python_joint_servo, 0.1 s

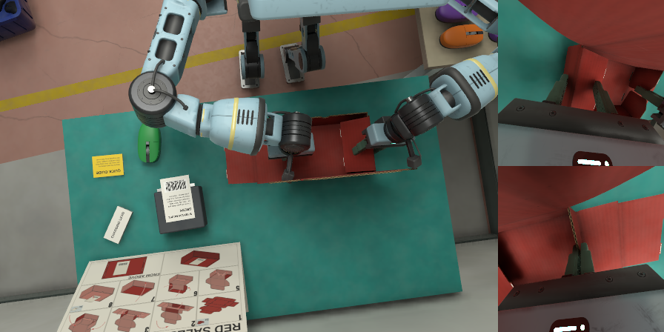R joints 139 26 -98 104 -88 83 -101, 525 -84 849, 16 -1 -99, -3 -100 0, 2. L joints 139 43 -96 110 -85 68 -112, 537 125 874, 22 -31 -93, -3 -95 31, 48. Torso joints 271. Base. Camera 603 -208 1869, -6 2 -100, 13 99 1
right.servo_j([2.420, 0.460, -1.715, 1.809, -1.532, 1.453, -1.770])
right.gripper.move(0.002)
left.servo_j([2.422, 0.755, -1.682, 1.926, -1.481, 1.182, -1.960])
left.gripper.move(0.048)
torso.move(0.271)
base.move(0.000, 0.000, 0.000)

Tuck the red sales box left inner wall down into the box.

right.servo_j([2.413, 0.458, -1.717, 1.797, -1.526, 1.451, -1.786])
right.gripper.move(0.000)
left.servo_j([2.451, 0.697, -1.743, 1.980, -1.664, 1.208, -1.824])
left.gripper.move(0.038)
